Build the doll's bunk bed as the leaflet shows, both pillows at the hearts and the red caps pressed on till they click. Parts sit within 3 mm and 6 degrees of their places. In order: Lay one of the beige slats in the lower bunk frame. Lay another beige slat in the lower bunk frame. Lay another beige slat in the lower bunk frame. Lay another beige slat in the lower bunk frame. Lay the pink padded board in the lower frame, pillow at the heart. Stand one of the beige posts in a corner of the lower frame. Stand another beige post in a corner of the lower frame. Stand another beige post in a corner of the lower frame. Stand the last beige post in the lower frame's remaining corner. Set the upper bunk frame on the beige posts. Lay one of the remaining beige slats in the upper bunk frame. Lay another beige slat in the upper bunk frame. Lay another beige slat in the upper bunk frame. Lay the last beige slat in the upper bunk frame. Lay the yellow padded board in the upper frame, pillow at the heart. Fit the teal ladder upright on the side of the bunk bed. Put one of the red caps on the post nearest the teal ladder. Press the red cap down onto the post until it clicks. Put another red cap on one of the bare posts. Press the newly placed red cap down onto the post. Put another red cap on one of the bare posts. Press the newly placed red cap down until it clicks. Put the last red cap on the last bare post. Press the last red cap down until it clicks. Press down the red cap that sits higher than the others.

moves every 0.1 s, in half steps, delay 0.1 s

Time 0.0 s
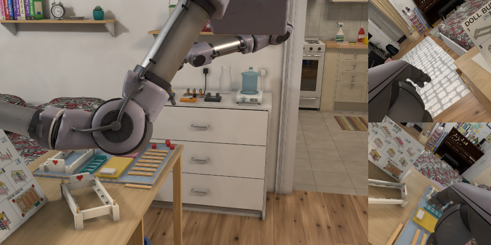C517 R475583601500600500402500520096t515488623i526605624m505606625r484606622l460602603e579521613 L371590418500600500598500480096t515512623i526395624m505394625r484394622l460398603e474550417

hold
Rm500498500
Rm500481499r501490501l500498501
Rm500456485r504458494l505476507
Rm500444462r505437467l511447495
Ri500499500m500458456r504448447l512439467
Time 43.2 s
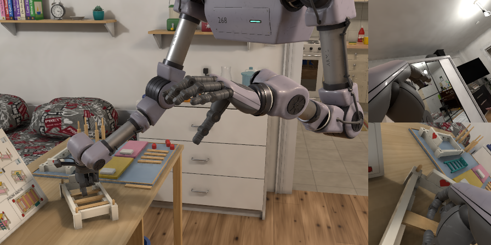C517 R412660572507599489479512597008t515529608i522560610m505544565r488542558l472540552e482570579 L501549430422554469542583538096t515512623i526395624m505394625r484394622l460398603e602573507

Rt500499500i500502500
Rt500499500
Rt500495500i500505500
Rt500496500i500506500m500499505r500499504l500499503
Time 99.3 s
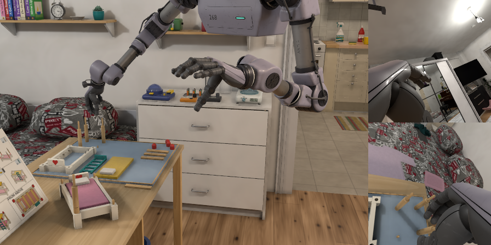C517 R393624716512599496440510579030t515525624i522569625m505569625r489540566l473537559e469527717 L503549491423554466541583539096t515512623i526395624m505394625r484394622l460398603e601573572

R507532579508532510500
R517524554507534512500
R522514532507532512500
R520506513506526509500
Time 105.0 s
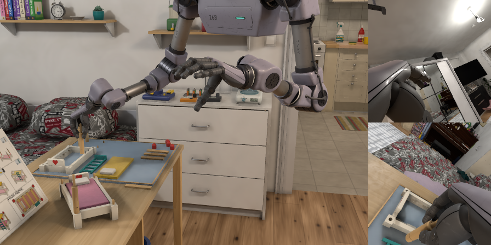C517 R392629641501600500404500527010t515533624i522559625m505558626r488543556l472540551e486568676 L503549491423554466540583539096t515512623i526395624m505394625r484394622l460398603e601573572

R494498397500468500500
R492498396497468501500
R492498396497468501500
R494498397500468500500
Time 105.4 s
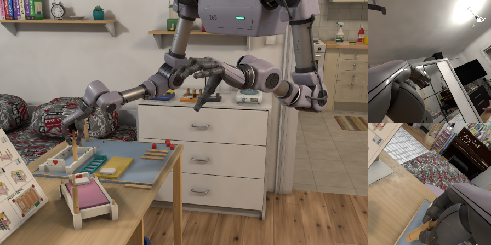C517 R391629620500600500400500505010t515533624i522559625m505558626r488543556l472540551e485572661 L503549491423554466541583539096t515512623i526395624m505394625r484394622l460398603e601573572

R493500399500468500500
R492500396500468500500
R493500402498468499500t501513496
R494498405497470501500t501512496
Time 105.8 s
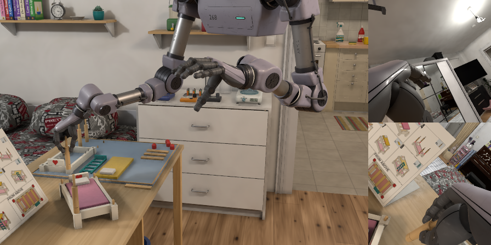C517 R390629601501600501401501485010t515533624i522559625m505558626r488543556l472540551e484572649 L503549491423554466540583539096t515512623i526395624m505394625r484394622l460398603e601573572

R494500422499474502500t501514496i499493498m500493497
R497500440500482500500t501515495i499492497m500492496
R499500468500490500500t501514496i499493498m500493497
Rt501512496m500494497
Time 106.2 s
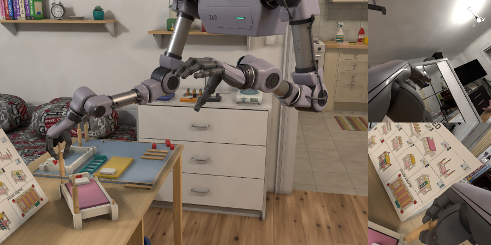C517 R389629586500600501405500468010t515533624i522559625m505558626r488543556l472540551e481570636 L503549491423554466540583539096t515512623i526395624m505394625r484394622l460398603e601573572

Ri500494498
R499500502
hold
R499508502
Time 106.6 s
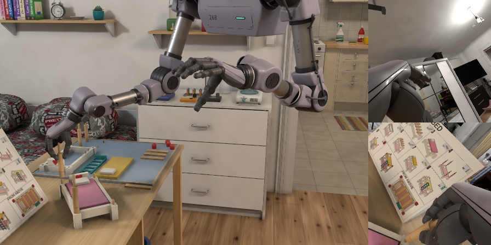C517 R389629586500600500405500468010t515533624i522559625m505558625r488543556l472540551e481570637 L503549491423554466541583539096t515512623i526395624m505394625r484394622l460398603e601573572

R499518502
R499522502
R497520501
R500522500
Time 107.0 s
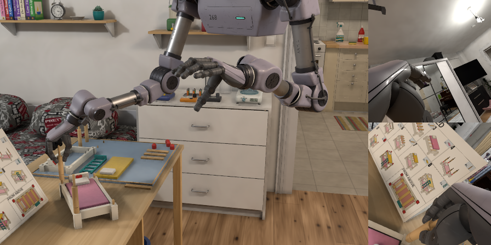C517 R389633586500600501405500468010t515533624i522559625m505558625r488543556l472540551e480570636 L503549491423554466541583539096t515512623i526395624m505394625r484394622l460398603e601573572

R500522500
R500516500
R500506500
hold
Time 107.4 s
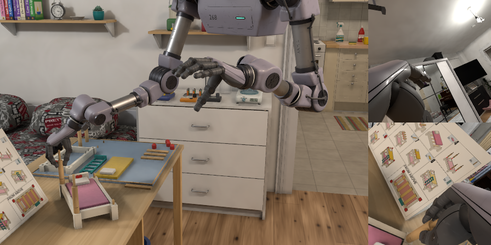C517 R389636586500600500405500468010t515533624i522559625m505558625r488543556l472540551e480570635 L503549491423554466541583539096t515512623i526395624m505394625r484394622l460398603e601573572

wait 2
Rt501509497i500495498m500496498
Rt500503499i500498499m500499499
Rt500499500i500501500m500501500
hold
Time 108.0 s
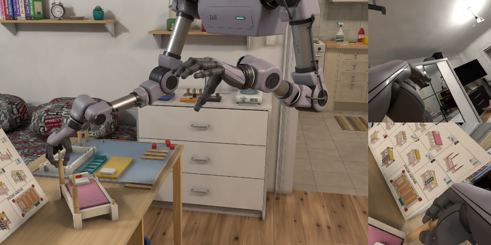C517 R389636586500600500405500468012t515532624i522560625m505559625r488543556l472540551e480570635 L503549491423554466541583539096t515512623i526395624m505394625r484394622l460398603e601573572

Rt500499500i500501500m500501500
Ri500501500m500501500
Rt500497500i500503500m500503500
Rt500494500i501507500m500509500r500499503l500499502
Rt500493500i501508500m500509500r500499505l500499504
Rr500499505l500499504
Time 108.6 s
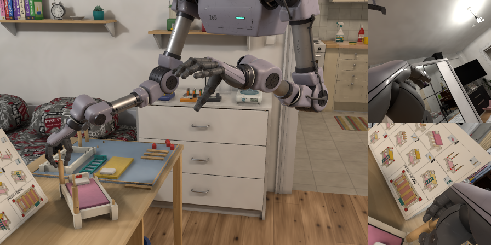C517 R389636586500600500405500468020t515529624i522564625m505563625r488543556l472540551e480570635 L503549491423554466541583539096t515512623i526395624m505394625r484394622l460398603e601573572

Rt500498500r500499505l500499505
Rr500499505l500499504
Rr500499504l500499504
Rr500499503
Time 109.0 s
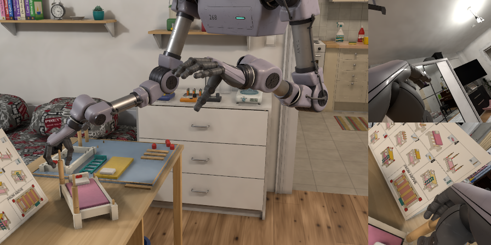C517 R389636586500600500405500468030t515524624i523570625m505569625r489541564l473538557e480570635 L503549491423554466541583539096t515512623i526395624m505394625r484394622l460398603e601573572

hold
hold
R500480500
R498456499
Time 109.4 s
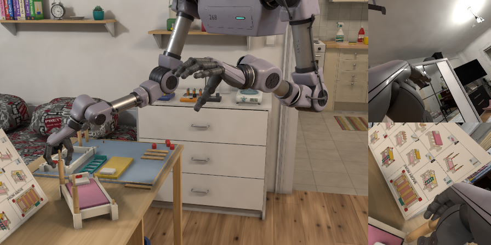C517 R389636586500600500405500468030t515524624i523570625m505569625r489540566l473538559e480570635 L503549491423554466541583539096t515512623i526395624m505394625r484394622l460398603e601573572

R497432501
R498426506498502499500
R502440533499508497500
R506468564502518494500
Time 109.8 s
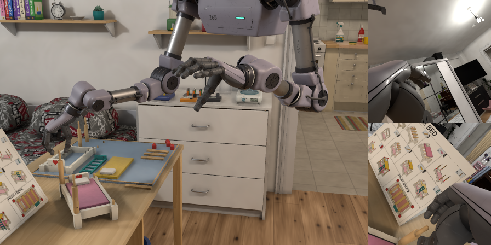C517 R389622587500600500405500469030t515524624i523570625m505569625r489540566l473538559e481571638 L503549491423554466541583539096t515512623i526395624m505394625r484394622l460398603e601573572

R506490588500524493500
R506504595500526493500
R507512598500526493500
R507512601500526493500
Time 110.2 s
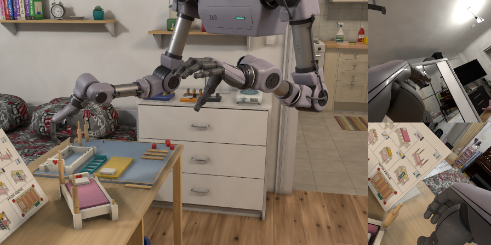C517 R390621608505600499401505488030t515524624i523570625m505569625r489540566l473538559e481571655 L503549491423554466541583539096t515512623i526395624m505394625r484394622l460398603e601573572

R507510598500526493500
R507510598502528494500
R506512600503528492500
R507512598501526491500
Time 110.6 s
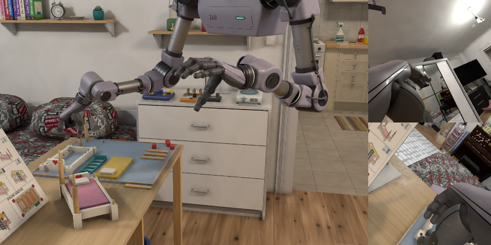C517 R391622626509600498401509505030t515524624i523570625m505569625r489540566l473538559e481570667 L503549491423554466541583539096t515512623i526395624m505394625r484394622l460398603e601573572

R507512598500526493500
R507512601502528494500
R506510595502526494500
R505508590500524493500
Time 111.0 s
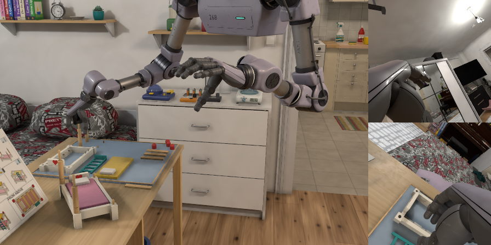C517 R393625648514599496405515526030t515524624i523570625m505569625r489540566l473538559e479562687 L503549491423554466541583539096t515512623i526395624m505394625r484394622l460398603e601573572

R505508575501520496500
R504506558501516496500
R503504531
hold
